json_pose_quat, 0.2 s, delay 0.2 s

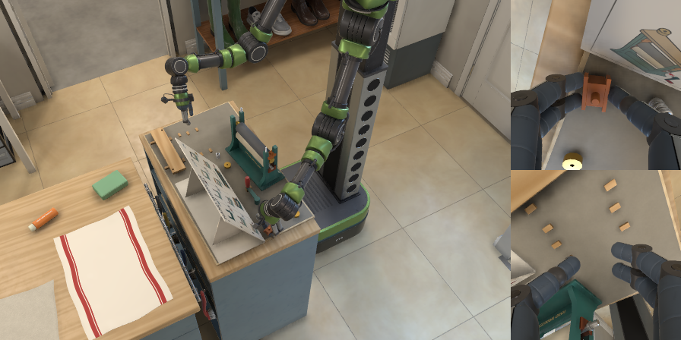R 623 -131 1021, -10 0 -99, -42 -91 5, 31, tips 0 -25 145, 12 24 146, -12 24 146. L 545 437 896, 0 0 -100, 32 -95 0, 22, tips 0 19 146, 12 -19 147, -12 -20 147. Base. Camera 1028 1337 2571, -27 -55 -79, -89 46 -2
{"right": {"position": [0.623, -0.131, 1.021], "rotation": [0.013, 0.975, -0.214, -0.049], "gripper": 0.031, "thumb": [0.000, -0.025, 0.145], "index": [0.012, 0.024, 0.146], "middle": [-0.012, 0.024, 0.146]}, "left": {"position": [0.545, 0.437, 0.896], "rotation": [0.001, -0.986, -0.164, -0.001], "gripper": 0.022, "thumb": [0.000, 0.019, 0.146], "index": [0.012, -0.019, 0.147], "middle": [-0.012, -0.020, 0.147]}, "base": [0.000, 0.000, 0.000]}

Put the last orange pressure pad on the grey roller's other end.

{"right": {"position": [0.623, -0.132, 1.021], "middle": [-0.012, 0.023, 0.146]}, "left": {"position": [0.546, 0.435, 0.907], "rotation": [-0.003, -0.986, -0.164, 0.001], "gripper": 0.006, "thumb": [0.000, 0.009, 0.141], "index": [0.012, -0.009, 0.143], "middle": [-0.012, -0.011, 0.144]}}
